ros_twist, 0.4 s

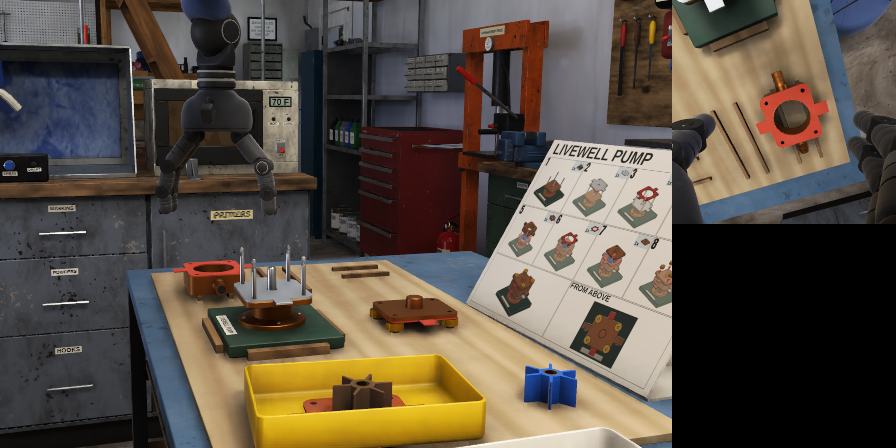R 573 250 163, 0 -1 -100, -83 56 0, 141, tips 0 -83 176, 15 81 178, -15 81 178. Base. Camera 152 -927 331, 47 87 -16, 88 -47 1

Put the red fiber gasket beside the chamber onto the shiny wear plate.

twist: {linear: {x: 0.001, y: 0.071, z: -0.143}, angular: {x: -0.01, y: 0.00, z: 0.89}}
gripper: {position: 0.142}
thumb: {thumb_x: 0.000, thumb_y: 0.000, thumb_z: 0.000}
index: {index_x: 0.000, index_y: 0.000, index_z: 0.000}
middle: {middle_x: 0.000, middle_y: 0.000, middle_z: 0.000}
cmd_vel: {linear: {x: 0.000, y: 0.000}, angular: {z: 0.000}}
